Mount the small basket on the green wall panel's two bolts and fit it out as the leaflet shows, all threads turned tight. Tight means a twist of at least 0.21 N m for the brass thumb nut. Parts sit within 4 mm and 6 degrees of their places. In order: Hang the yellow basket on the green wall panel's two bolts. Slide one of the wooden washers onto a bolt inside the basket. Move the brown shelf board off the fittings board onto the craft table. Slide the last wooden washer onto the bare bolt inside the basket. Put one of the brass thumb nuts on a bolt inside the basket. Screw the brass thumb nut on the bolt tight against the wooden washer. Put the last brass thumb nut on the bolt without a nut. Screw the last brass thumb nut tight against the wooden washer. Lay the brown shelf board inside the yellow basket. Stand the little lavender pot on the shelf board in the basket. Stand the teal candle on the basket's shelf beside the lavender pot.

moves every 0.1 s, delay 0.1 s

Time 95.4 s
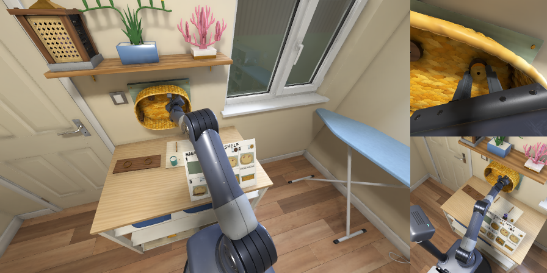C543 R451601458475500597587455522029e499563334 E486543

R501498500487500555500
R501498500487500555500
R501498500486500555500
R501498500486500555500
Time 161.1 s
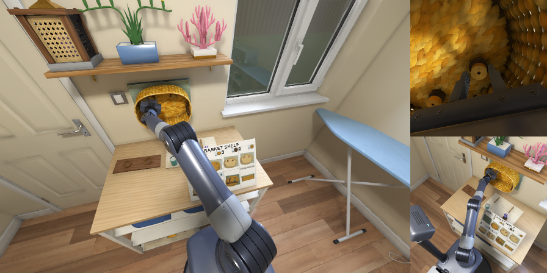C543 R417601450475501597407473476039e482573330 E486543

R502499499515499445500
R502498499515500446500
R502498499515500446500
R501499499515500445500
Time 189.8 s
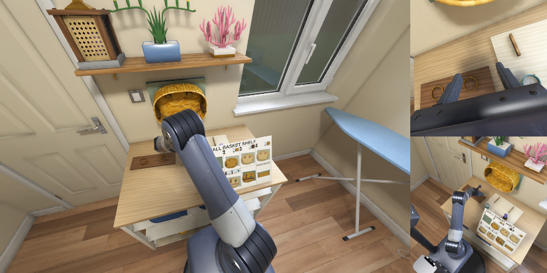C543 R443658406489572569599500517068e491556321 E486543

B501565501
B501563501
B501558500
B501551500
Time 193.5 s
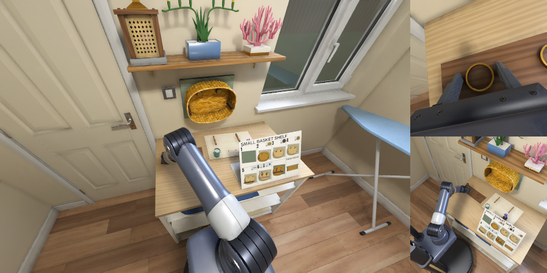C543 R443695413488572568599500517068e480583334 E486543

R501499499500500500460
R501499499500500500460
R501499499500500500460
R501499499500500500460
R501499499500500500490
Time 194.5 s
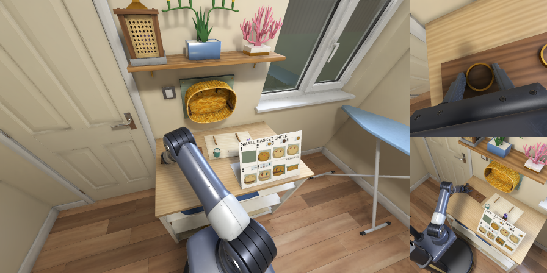C543 R443693413488572568599500517054e481582334 E486543

R519462504500502496500
R527462507499502495500
R533463509498502495500
R535464509497501496500
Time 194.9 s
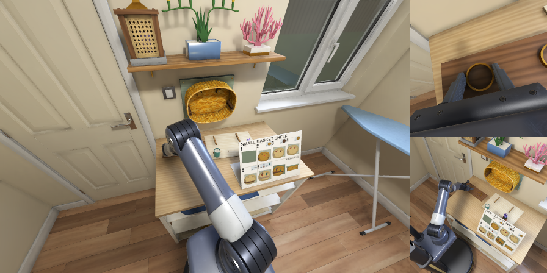C543 R450678415493573568599496515054e486570331 E486543

R536463509497500497500
R535464509497500498500
R535464509497500498500
R535465508498499499500
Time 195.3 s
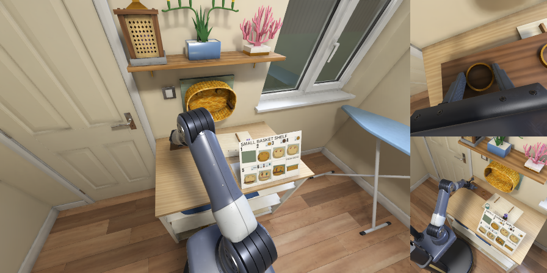C543 R463664419496576565599493514054e497558329 E486543

R536465508498498500500
R536466508499497501500
R536467507500497502500
R537467507501497502500
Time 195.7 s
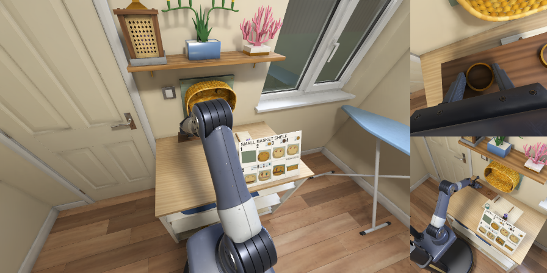C543 R480648423494579561598494517054e509549325 E486543

R537467506502497502500
R538466506503497502500
R536469505504497502500
R532473504505498501500
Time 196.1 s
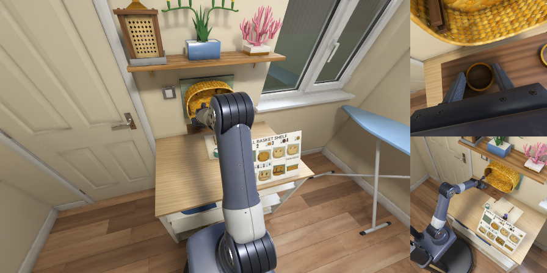C543 R496634426488577563598498521054e519542320 E486543

R526478503504499501500
R519484502503499501500
R511491501503499500500
hold
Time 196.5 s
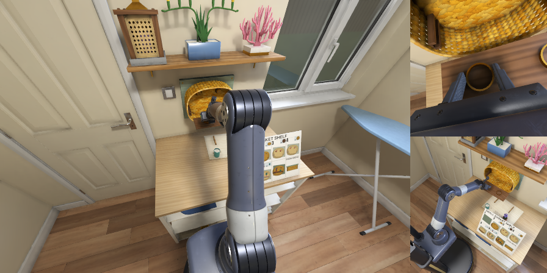C543 R507625428484573567597500524054e525539316 E486543

hold
hold
hold
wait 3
R495498504500500500500
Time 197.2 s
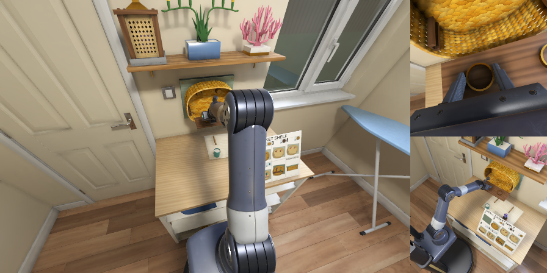C543 R508624428484572568597499524054e526539316 E486543

R488498510500501500500
R485499515
R486498517501501500500
R490498515
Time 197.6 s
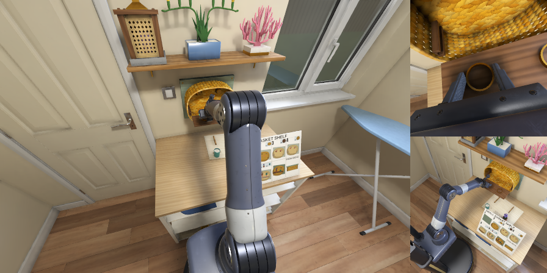C543 R503624433485572567597499523054e524541319 E486543

R495498512
R499498509500500500500
R500498505
R500498503
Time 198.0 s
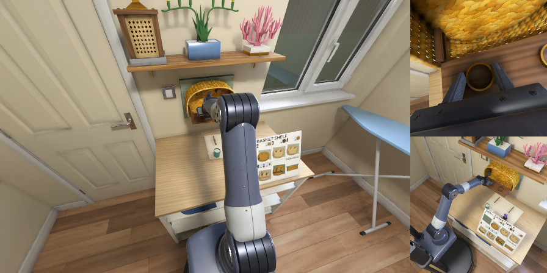C543 R500624438484572567597500523054e522545323 E486543

R499498503
R499499502
R499499501
R500498501
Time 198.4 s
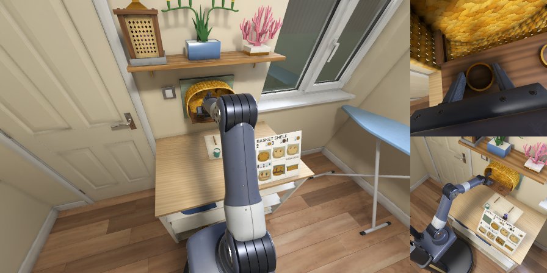C543 R500624440484572567597500522054e522546325 E486543

R500498501
R500498500501499499500
R500499500
R500499500
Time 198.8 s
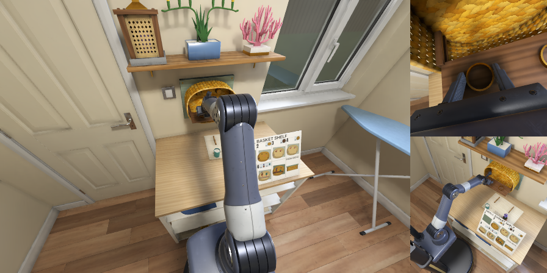C543 R500624441485572568597500523054e522546325 E486543

hold
R500499500500499500500
R500499500500499501500
R500499500
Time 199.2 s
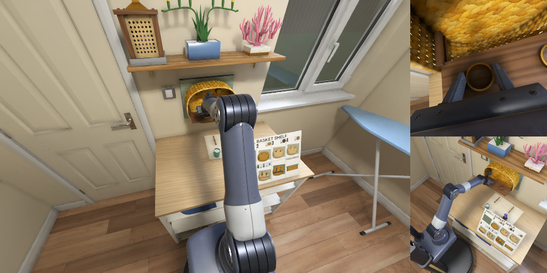C543 R500624441484572567597500523054e522547326 E486543

R500499500
R500498501
R500498501500499499500
hold
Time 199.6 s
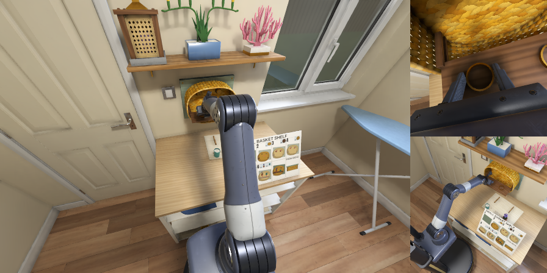C543 R500624442484572567597500523054e522547326 E486543

hold
hold
R498498507
R496498516
R495499522501499500500
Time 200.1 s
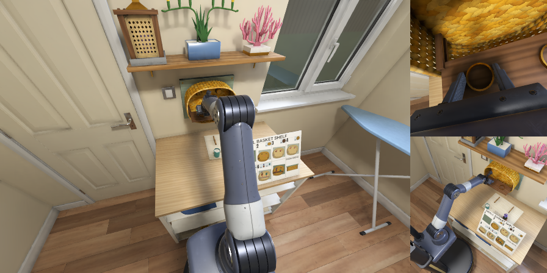C543 R499624444484572567597500524054e522548327 E486543

R494499525501499500500
R493499527
R494499525
R495499521
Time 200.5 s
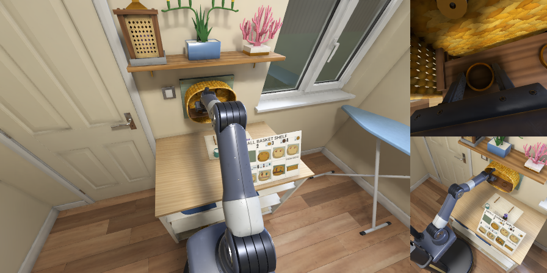C543 R496624456483572567597500525054e520557335 E486543

R496499516
R497499511
R498499507
hold
